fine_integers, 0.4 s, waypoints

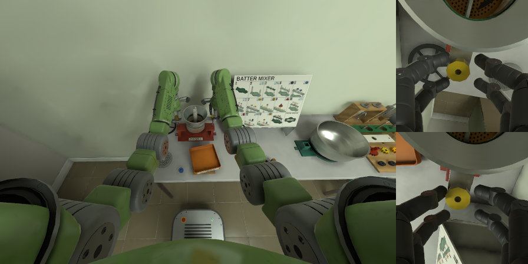R 661 -112 194, -1 0 -100, 98 21 -1, 33, tips 18 -25 147, 18 23 146, -18 25 146, -18 -25 147. L 646 126 197, 0 0 -100, -98 -21 0, 31, tips 18 23 145, 18 -25 146, -18 -25 146, -18 25 147. Base. Head 0 55. Camera 109 -4 805, 57 0 -82, -1 -100 0
66090,-11173,19370,-19645,-24439,57,3255,1830,-2538,14681,1842,2317,14613,-1842,2485,14644,-1842,-2499,14697,64583,12581,19721,-24402,19732,7,3145,1837,2263,14548,1842,-2483,14638,-1842,-2465,14625,-1842,2504,14650,0,0,0,-50,9549

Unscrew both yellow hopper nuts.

65763,-11895,19525,-19623,-24511,-13,3327,1878,-2434,14666,1842,2492,14684,-1842,2537,14687,-1842,-2497,14702,64743,14132,19617,-24513,19649,-25,3322,1876,2474,14614,1842,-2463,14611,-1842,-2550,14648,-1842,2482,14644,19,-5,12,-35,9550
